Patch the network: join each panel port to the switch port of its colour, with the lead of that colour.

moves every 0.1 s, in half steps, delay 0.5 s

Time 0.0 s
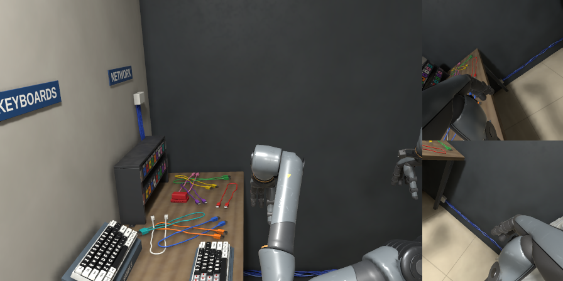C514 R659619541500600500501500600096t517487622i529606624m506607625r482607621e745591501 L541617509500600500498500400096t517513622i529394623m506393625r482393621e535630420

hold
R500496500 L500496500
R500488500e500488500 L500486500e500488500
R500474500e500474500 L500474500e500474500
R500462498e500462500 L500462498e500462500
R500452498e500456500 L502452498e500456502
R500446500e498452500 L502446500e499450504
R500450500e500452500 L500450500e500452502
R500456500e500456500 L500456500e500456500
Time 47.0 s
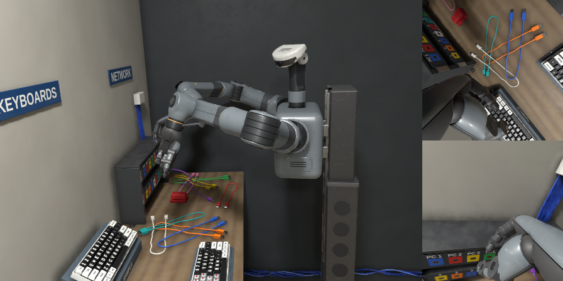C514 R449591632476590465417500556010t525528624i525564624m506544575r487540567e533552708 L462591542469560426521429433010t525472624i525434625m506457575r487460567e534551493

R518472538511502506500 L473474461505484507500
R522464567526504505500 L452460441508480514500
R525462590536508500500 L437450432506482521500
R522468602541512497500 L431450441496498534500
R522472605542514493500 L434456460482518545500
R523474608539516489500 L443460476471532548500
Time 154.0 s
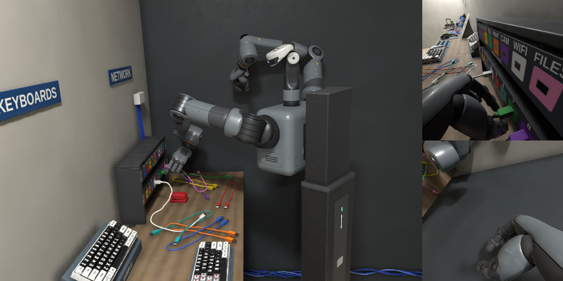C514 R542549712541574553415509552010t525528624i525564624m506544575r487540567e625516710 L449638671446584505509500600009t525471624i525435624m506457575r487460567e475554622

hold
Lt500493500i499507500
Lt500489500i499511499
Li499512498
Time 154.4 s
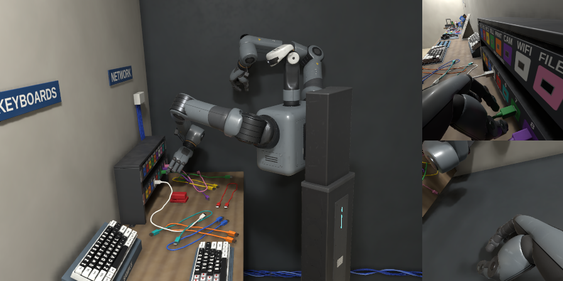C514 R542549712541574553415509552010t525528624i525564624m506544575r487540567e625516710 L450637671446584505509500600009t525472624i525436624m506457575r487460567e475554622

Li499513496
Lt501493498i499516493
Lt501490497i499517492
Lt501487495i499517492
Lt502484494i499517492
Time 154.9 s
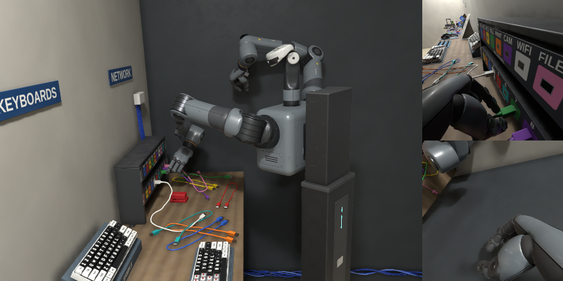C514 R542549712541574553415509552010t525528624i525564624m506544575r487540567e625516710 L450637671446584505509500600004t525468624i525439625m506457575r487460567e475554622

Lt502482493
Lt502479492
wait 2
L496498501
L489498502
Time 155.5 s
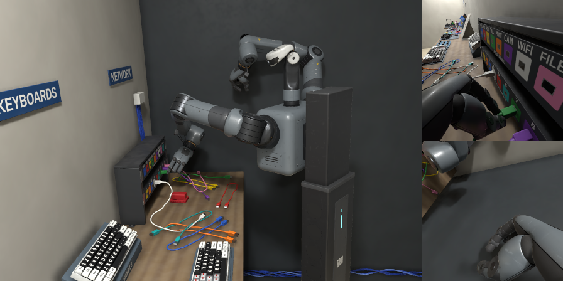C514 R542549712541574553415509552010t525528624i525564624m506544575r487540567e625516710 L450638671446584505509500600000t525463624i524446624m506457575r487460567e475554622

L486500501
L479500502t501497499i500505497
L475500502t501495499i499509496
L471500503t502492498i499513494
L465502502t504489497i499515493
L463502503t505486496i499515493
L463502503t506484495
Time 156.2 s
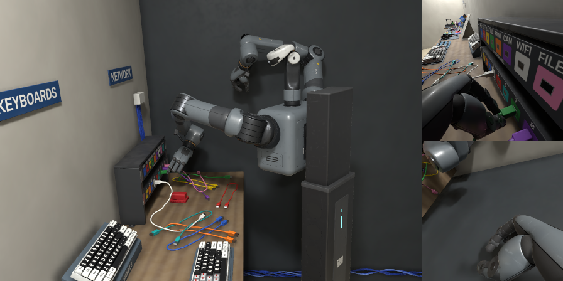C514 R543548712540574553415509552010t525528624i525564624m506544575r487540567e625516710 L450637671446584505509500600000t524463624i524446624m506457575r487460567e475554622

L465502504
L479502502
L492500501
L494500501
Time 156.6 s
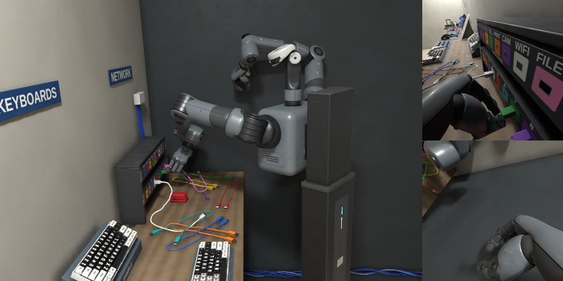C514 R544548712540574554415509552010t525528624i525564624m506544575r487540567e625516710 L450637671447585505509500600000t524464624i524446623m506457575r487460567e475554622

Lt501497499i500506499
L494500501t501494498i499510497
Lt502492496i499513495
Lt502505499i500500499
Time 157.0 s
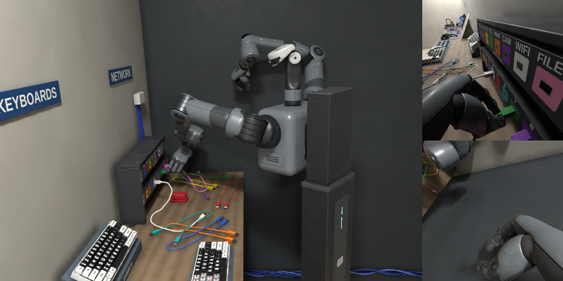C514 R544548712540574553415509552010t525528624i525564624m506544575r487540567e625516710 L450637671446584505509500600000t524463624i524445623m506457575r487460567e475554622

Lt503512498i501492500
L493500503t504518498
Lt502515499i501492500
Lt499502501i501492499
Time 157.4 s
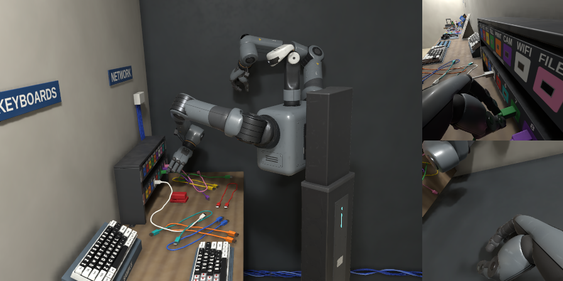C514 R542548712540574554415509552010t525528624i525564624m506544575r487540567e624516710 L450637670446584505509500600000t524464625i524446624m506457575r487460567e475554621

Lt497494503i501494500
Lt495488503i500499501
Lt498492501i500502501
Lt501497500i500503501
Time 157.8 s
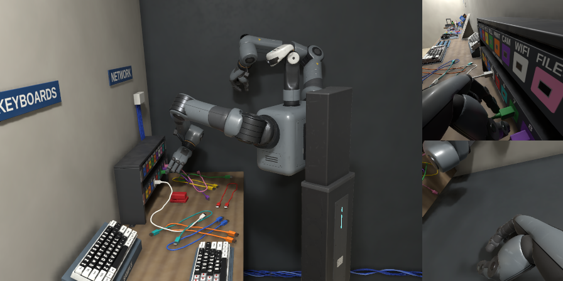C514 R542549712541574553415509552010t525528624i525564624m506544575r487540567e624516710 L449637671446584505509500600014t528478623i525439624m506457575r487460567e475554621

Lt502501499
hold
hold
hold
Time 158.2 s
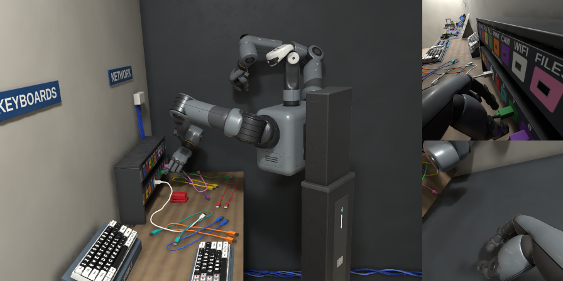C514 R542549712541574553415509552010t525528624i525564624m506544575r487540567e625516710 L449637671446584505509500600010t524472625i525433624m506457575r487460567e475554622

R493518493 L515486497
R482542485 L530466489
R468568474 L537440474500508500500
R458588464 L532418457500514500500
R453596459e428490495 L511410439500520500500
R453598459e423494490 L488412429500524500500
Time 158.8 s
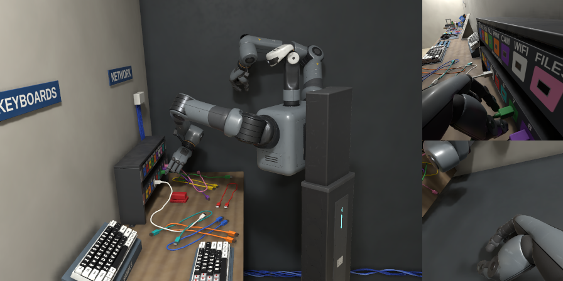C514 R542549712541574553415509552010t525528624i525564624m506544575r487540567e625516710 L449638671446584505509500600009t525471624i525436625m506457575r487460567e475554622

R454598459e416502491 L469416425498526500500
R458596464e416508491 L459424425498528500500
R468580474 L450428426498530500500
R479558482 L444432425498530500500
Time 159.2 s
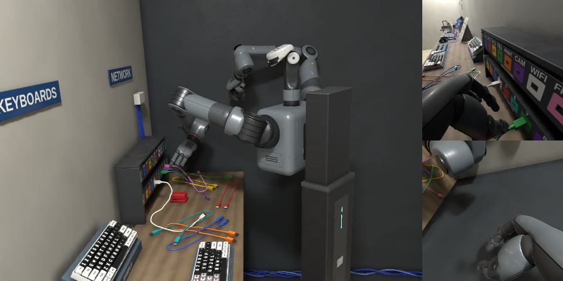C514 R537560709541574553415509552010t525528624i525564624m506544575r487540567e616515711 L455628667446584507513500599009t525472624i525436625m506457575r487460567e474545614

R490530490 L441436422498530500500
L440442426500530502500
L448460440500526502500
L461476458500522502500
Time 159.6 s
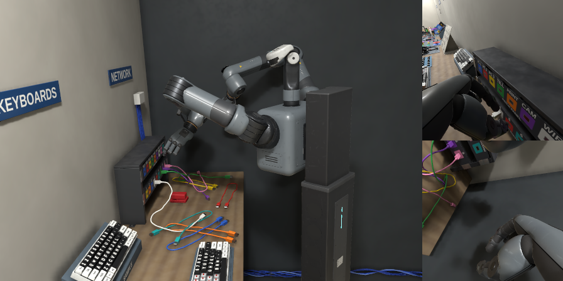C514 R526583699541574554415509552010t525528624i525564624m506544575r487540567e598515708 L451608651449584519534499594009t525472624i525436625m506457575r487460567e473533589

L479488482498512502500
L492496497
L500500502500500500500
hold
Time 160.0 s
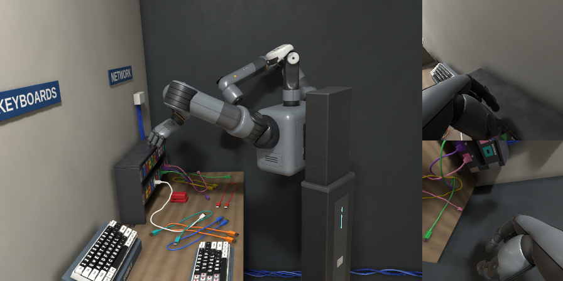C514 R523591697541574554415509552010t525528624i525564624m506544575r487540567e591517707 L438594635455584530555499584009t525472624i525436625m506457575r487460567e478536557

hold
hold
hold
B500500503
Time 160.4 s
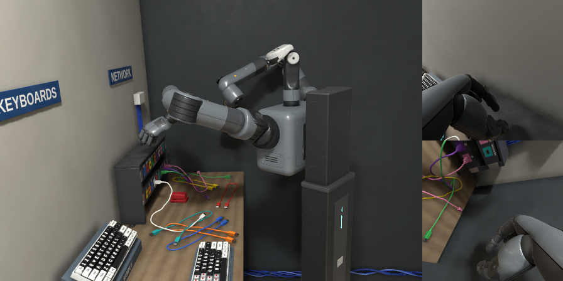C514 R523591697540574554415509552010t525528624i525564624m506544575r487540567e591517708 L433591630458584534563500577009t525472624i525436625m506457575r487460567e481542547

B500500510
B500500521
R498500498 L499500496 B500500533
B500500543
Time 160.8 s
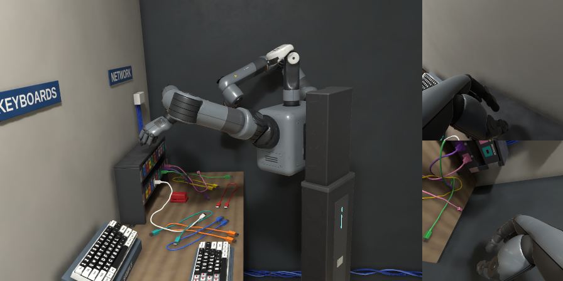C514 R523591697540574554415509552010t525528624i525564624m506544575r487540567e591517708 L433591630458584535563500577009t525472624i525436625m506457575r487460567e481542547

B500500552
L500500498 B500500559
R500500498 B500500566
B500500571
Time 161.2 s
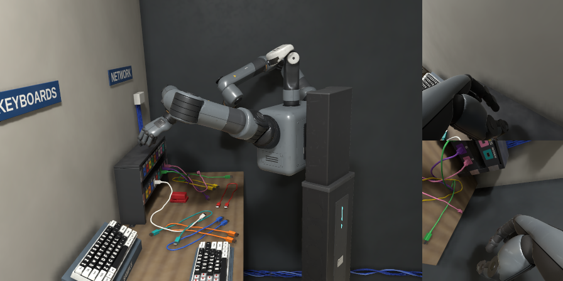C514 R521591695539574554414509550010t525528624i525564624m506544575r487540567e589517708 L433591626457584533561500579009t525472624i525436625m506457575r487460567e483542544

R500498498 L500500498 B500500577
B500500579
B500500581
R500500500 L502498500 B500500582
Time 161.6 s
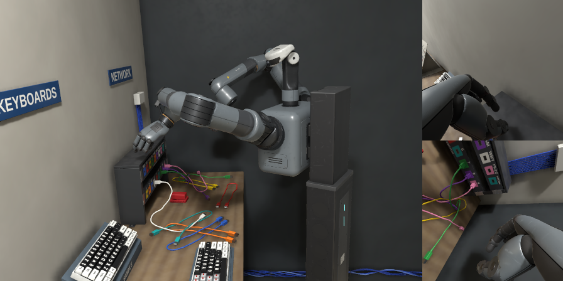C514 R511591686532574559408509538010t525528624i525564624m506544575r487540567e574517706 L432591606453584528551500586009t525472624i525436625m506457575r487460567e494542528

L502498500 B500500581
B500500577
B500500572
B500500566
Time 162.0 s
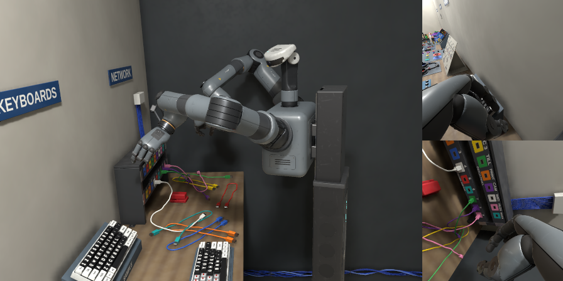C514 R494591664517574565402509515010t525528624i525564624m506544575r487540567e552517700 L437591567448584516529500596009t525472624i525436625m506457575r487460567e514542509

B500500560
R502500502 B500500551
L500500502 B500500541
B500500532
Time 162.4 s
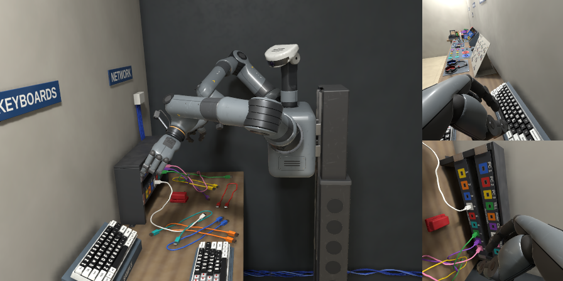C514 R483591640501574567401509491010t525528624i525564624m506544575r487540567e531517688 L451591532446584503505500600009t525472624i525436625m506457575r487460567e540543494

R499500504 L497500504 B500500521
B500500510
R499500504 L497498504
L499498504
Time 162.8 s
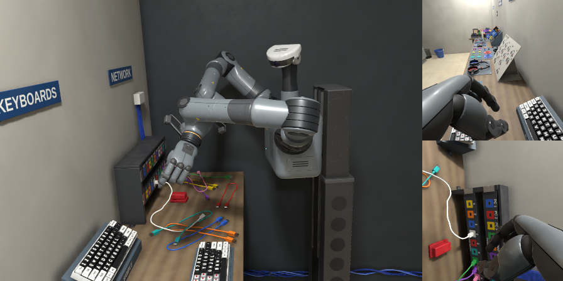C514 R480591620488574566404509473010t525528624i525564624m506544575r487540567e518517676 L467591508446584493487500599009t525472624i525436625m506457575r487460567e561543487

hold
hold
hold
R496510489494504499500
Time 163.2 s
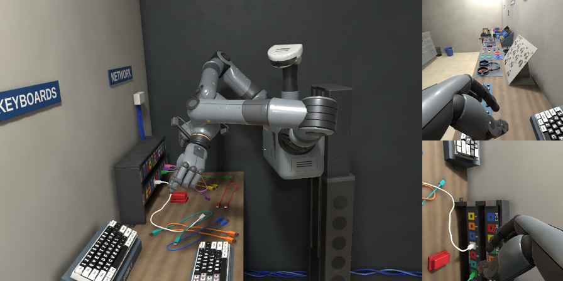C514 R479591612484574565406509467010t525528624i525564624m506544575r487540567e513517672 L474591500446584489480500598009t525472624i525436625m506457575r487460567e570542485

R492520474485508495500
R485534457471516491500
R482546444461522491500
R477554435457524492500
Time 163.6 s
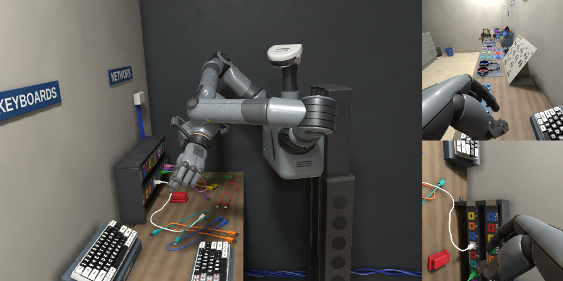C514 R479591613484574565406509467010t525528624i525564624m506544575r487540567e513517672 L474591500447584489480500598009t525472624i525436625m506457575r487460567e569542485

R478556433455524492500
R476558431452524493500
R476558431452524497500
R474558430453524500500
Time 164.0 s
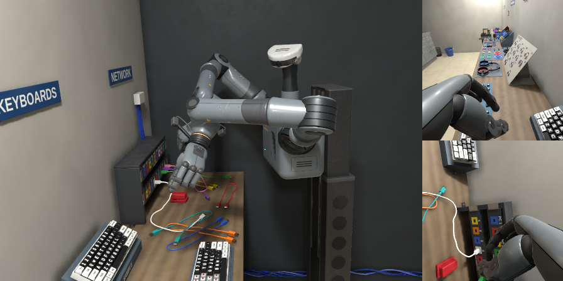C514 R478594609488579560405509470010t525528624i525564624m506544575r487540567e510520670 L474591501447584489480500598009t525472624i525436625m506457575r487460567e569542485

R474560430453526500500e476540475
R474564430453526502500
R472566432452524506500
R471568434452524508500
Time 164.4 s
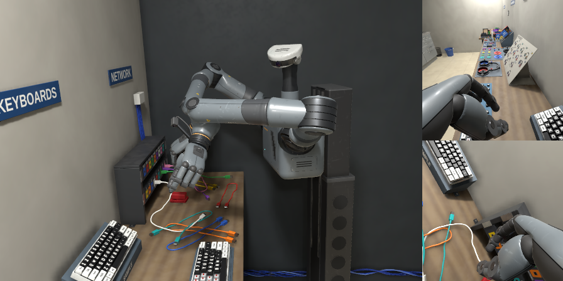C514 R473608591504596528401508487010t525528624i525564624m506544575r487540567e502529666 L474591500447584489480500598009t525472624i525436625m506457575r487460567e569542485

R473572438454524508500
R474582440454524510500
R477586449457522511500
R484578465468518508500
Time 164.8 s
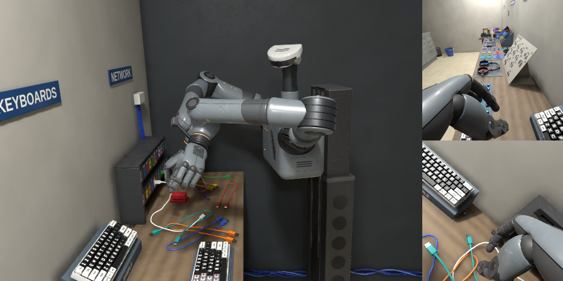C514 R468621575507600494400507504010t525528624i525564624m506544575r487540567e497538660 L474591500447584489480500598009t525472624i525436625m506457575r487460567e569542485

R493560482482510507500
R497532495493504505500
R500510500
hold
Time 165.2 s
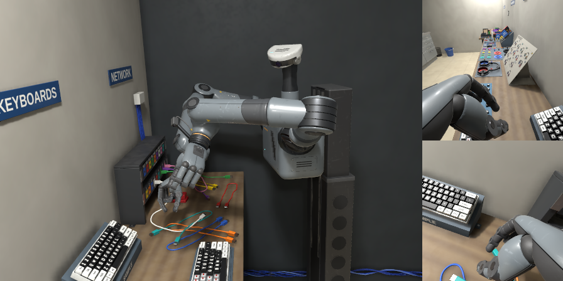C514 R462637560498592460402506520010t525528624i525564624m506544575r487540567e492550653 L474591500447584489480500598009t525472624i525436625m506457575r487460567e569542485

hold
R518508499
R538516501500498500500
R547522500
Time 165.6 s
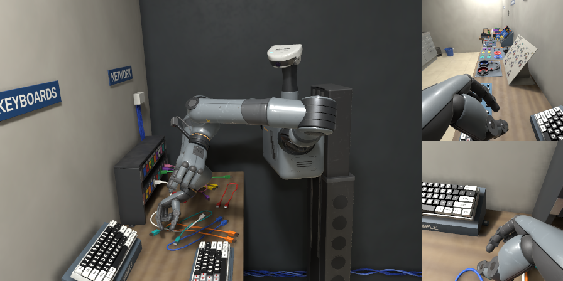C514 R459649554490584447404506527010t525528624i525564624m506544575r487540567e490561647 L474591500447584489480500598009t525472624i525436625m506457575r487460567e569542485

R543526500500498500500
R531534499
R512536500
R502530500
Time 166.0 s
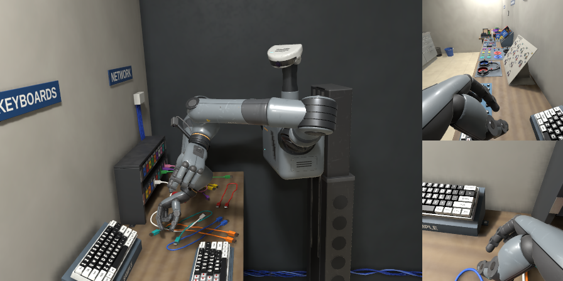C514 R460650554490584447404505527010t525528624i525564624m506544575r487540567e491561647 L474591500447584489480500598009t525472624i525436625m506457575r487460567e569542485

R500520500
R502510500
hold
Ri500501501
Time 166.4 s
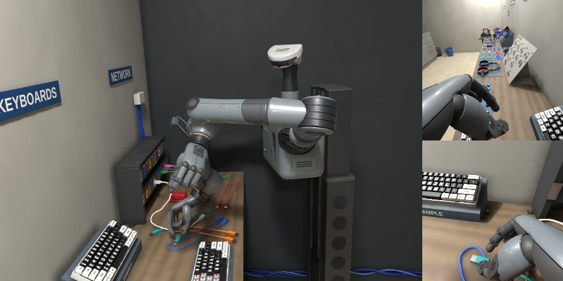C514 R469656554490584446404505526010t525528624i525564624m506544575r487540567e491564645 L474591500447584489480500598009t525472624i525436625m506457575r487460567e569542485

R500502500
Rt500507500
Rt500508500i499486496
Ri499485496
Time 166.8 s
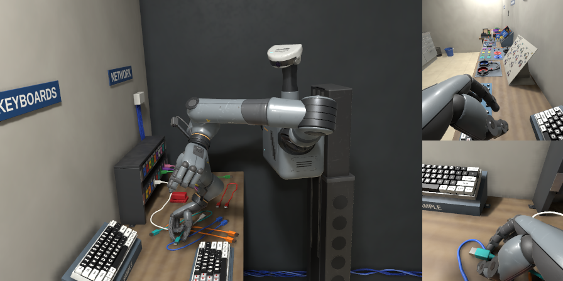C514 R469660554490584446404505526010t525528624i525564624m506544575r487540567e491567644 L474591500447584489480500598009t525472624i525436625m506457575r487460567e569542485

Rt500504500
Rt499508499
Rt499513497
Rt499517495
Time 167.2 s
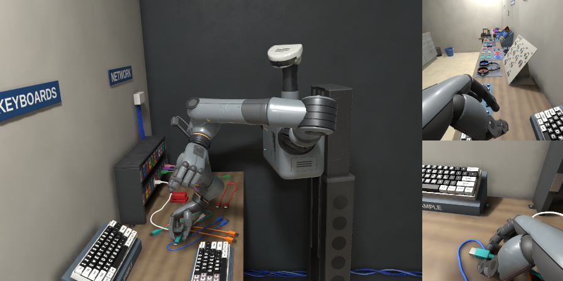C514 R469660554490584446404505526006t525531624i525563625m506544575r487540567e491567644 L474591501447584489480500598009t525472624i525436625m506457575r487460567e569542485

Rt499520493
Rt499523492
Rt500524491
hold
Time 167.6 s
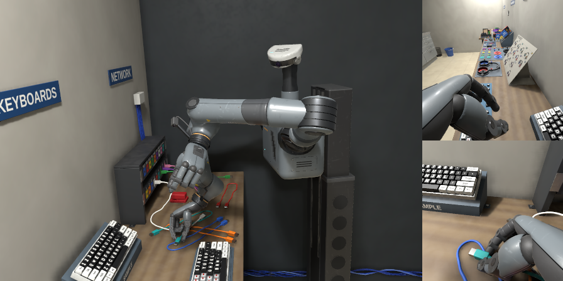C514 R469660555490584446404505526003t525532625i524558624m506544575r487540567e491567644 L474591501447584489480500598009t525472624i525436625m506457575r487460567e569542485

hold
R498490502
R498472502
R498450502
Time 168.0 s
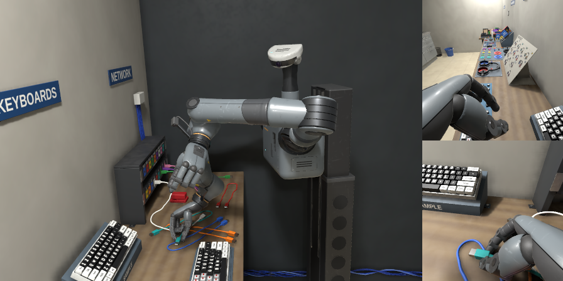C514 R469660554490584446404505526000t524535624i525561625m506544575r487540567e491567644 L474591500447584489480500598009t525472624i525436625m506457575r487460567e569542485

R503436509
R509420518500502502500
R514416525e508436532
R511444518
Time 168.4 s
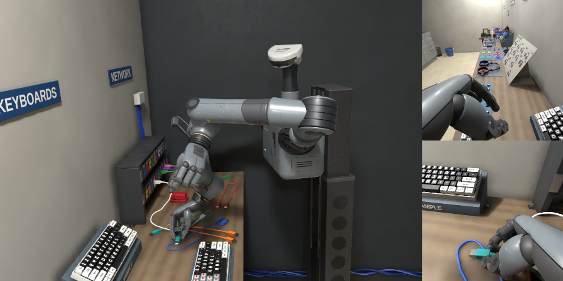C514 R469659555490584446404505526000t523539623i525564626m506544575r487540567e491566644 L474591500447584489480500598009t525472624i525436625m506457575r487460567e569542485

hold
hold
hold
hold
